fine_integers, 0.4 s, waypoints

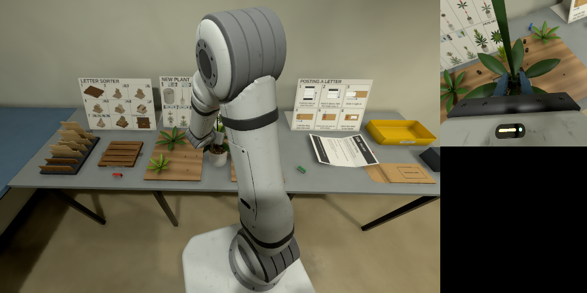R 542 -4 174, 59 -43 -68, -60 -80 0, 25. Base. Camera -1 130 739, 63 -17 -75, -26 -97 0
54193,-433,17391,25371,-8403,11065,2461,0,0,0

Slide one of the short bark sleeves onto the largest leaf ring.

51659,2315,21222,25259,-8430,11167,2461,10,0,-2
